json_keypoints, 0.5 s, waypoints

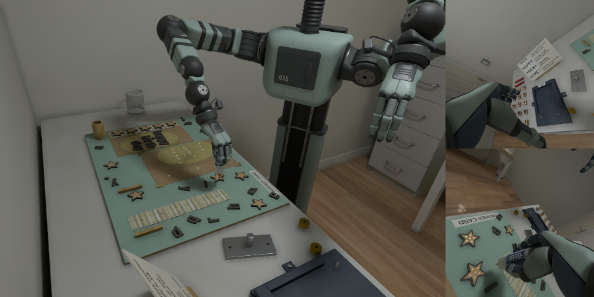R 466 -80 109, 0 0 -100, 30 95 0, 21, tips 13 23 104, 18 56 105, 4 56 106, -10 51 102. L 505 295 347, 0 0 -100, -100 0 0, 81, tips 13 10 103, 18 -89 104, 3 -89 105, -11 -90 102. Base. Camera 1115 298 584, -75 -43 -50, -52 85 5
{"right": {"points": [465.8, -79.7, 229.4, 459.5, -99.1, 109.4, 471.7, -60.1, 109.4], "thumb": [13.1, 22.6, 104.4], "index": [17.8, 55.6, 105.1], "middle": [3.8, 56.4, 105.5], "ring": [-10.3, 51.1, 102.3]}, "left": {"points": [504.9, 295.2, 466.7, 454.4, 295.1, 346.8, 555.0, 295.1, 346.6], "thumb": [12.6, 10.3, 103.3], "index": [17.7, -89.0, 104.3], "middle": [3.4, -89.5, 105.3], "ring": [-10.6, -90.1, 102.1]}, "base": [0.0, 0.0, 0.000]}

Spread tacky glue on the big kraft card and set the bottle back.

{"right": {"points": [513.1, -55.0, 214.4, 507.5, -66.9, 94.4, 518.6, -43.8, 94.4], "thumb": [13.7, 31.2, 102.5], "index": [17.4, 50.0, 103.3], "middle": [3.7, 53.5, 104.7], "ring": [-10.4, 51.8, 102.3]}, "left": {"points": [504.9, 295.7, 466.4, 454.3, 295.7, 346.5, 554.9, 295.7, 346.3]}, "base": [-0.2, 0.0, 0.000]}
